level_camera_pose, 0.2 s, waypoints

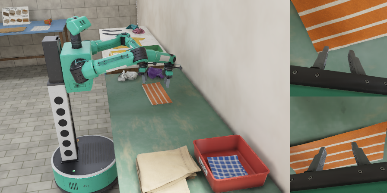R 140 883 1969, -11 99 -3, 15 -1 -99, 59. L -28 896 2086, 5 100 0, -25 1 -97, 45. Base. Camera 968, -1 45 89, 100 3 0
R535721742489599497515499401059 L493724772505600500475501403045 B500500500

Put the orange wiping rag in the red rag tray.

R535723743484599497514499401059 L497723762508600500489501401055
